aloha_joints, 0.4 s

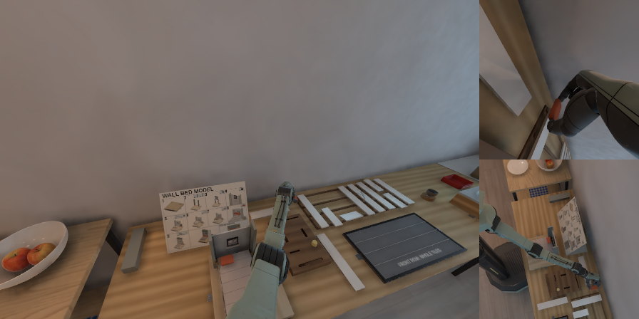R joints 52 44 49 -9 -38 -49, 565 -687 70, -19 -68 -71, 97 -26 -1, 33, tips 19 20 149, 20 90 150, 8 55 76, -14 52 68. Torso joints 615. Base. Head -30 33. Camera 108 -45 815, 73 -41 -55, -50 -87 0
[0.901, 0.768, 0.862, -0.152, -0.672, -0.850, 0.29, 0.019, 0.020, 0.149, 0.020, 0.090, 0.150, 0.008, 0.055, 0.076, -0.014, 0.052, 0.068, 0.615, 0.000, 0.000, 0.000, -0.518, 0.578]

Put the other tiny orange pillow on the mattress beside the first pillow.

[0.902, 0.769, 0.859, -0.152, -0.670, -0.850, 0.15, 0.020, 0.031, 0.148, 0.021, 0.080, 0.149, 0.008, 0.054, 0.076, -0.014, 0.052, 0.068, 0.658, 0.000, 0.000, 0.000, -0.518, 0.578]
